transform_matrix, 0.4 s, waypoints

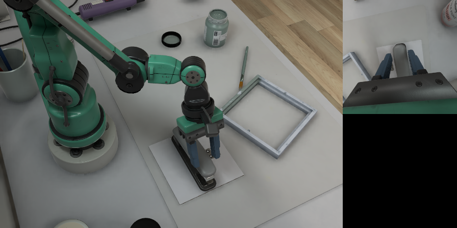R 193 -180 88, 1 -39 -92, -100 -1 0, 34. Camera -32 -467 682, 28 54 -79, 90 -44 2
matrix: 0.008 -1.000 0.006 0.193 -0.921 -0.010 -0.389 -0.180 0.389 -0.003 -0.921 0.088; gripper: 0.034

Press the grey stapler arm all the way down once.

matrix: 0.008 -1.000 0.006 0.193 -0.921 -0.010 -0.389 -0.187 0.389 -0.003 -0.921 0.086; gripper: 0.000
